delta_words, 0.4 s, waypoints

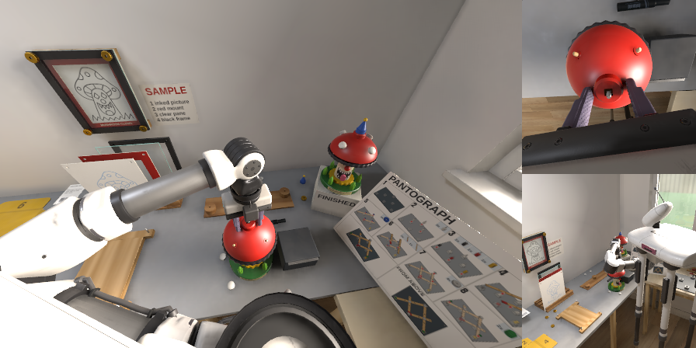R -35 428 262, -1 100 -2, 95 1 30, 50. Base. Head 18 43. Camera 1416, 0 68 74, 100 0 0

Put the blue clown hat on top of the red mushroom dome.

R right 12 up 47 away 17 ccw 8 B500500500
